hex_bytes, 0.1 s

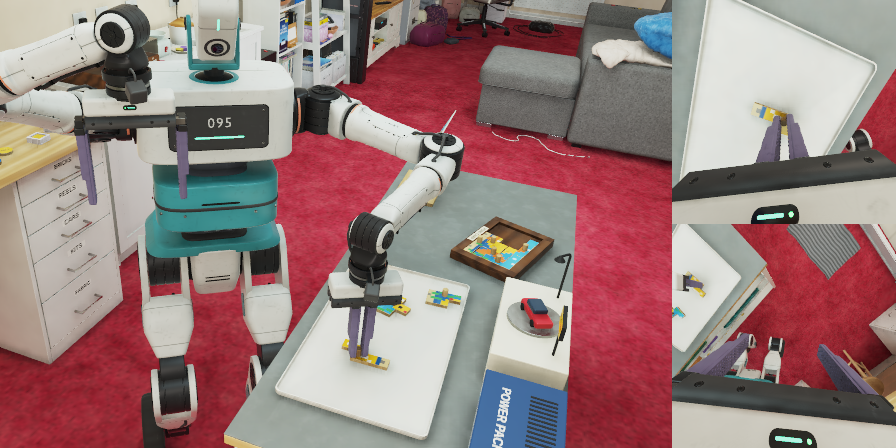R -286 478 898, 0 100 0, -96 0 -28, 128. L 100 797 915, 0 100 0, -98 0 -18, 12. Base. Camera 825, 4 50 87, 100 -7 0

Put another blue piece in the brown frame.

8008008008008008000007F77F57278008007F2FFF800800800
